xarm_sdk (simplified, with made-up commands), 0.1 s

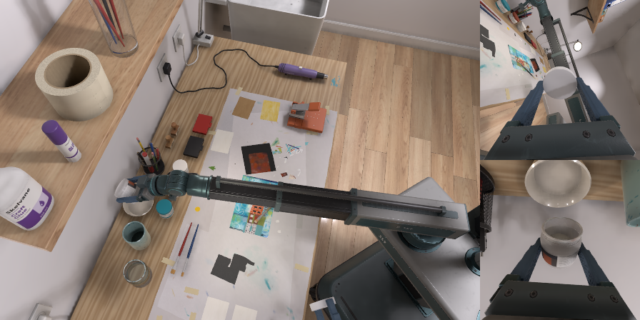R 829 -781 125, 68 -53 -51, 66 75 10, 66. L 487 -140 248, -26 -97 0, -25 7 97, 66. Camera 741 -158 1252, -25 -41 -88, -87 50 1
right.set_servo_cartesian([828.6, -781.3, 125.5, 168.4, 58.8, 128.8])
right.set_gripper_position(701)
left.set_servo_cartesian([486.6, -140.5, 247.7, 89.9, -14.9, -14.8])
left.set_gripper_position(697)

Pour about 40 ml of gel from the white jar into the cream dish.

right.set_servo_cartesian([827.0, -779.6, 107.9, 179.9, 54.1, 141.9])
right.set_gripper_position(597)
left.set_servo_cartesian([486.4, -140.4, 247.9, 89.9, -14.9, -14.9])
left.set_gripper_position(590)
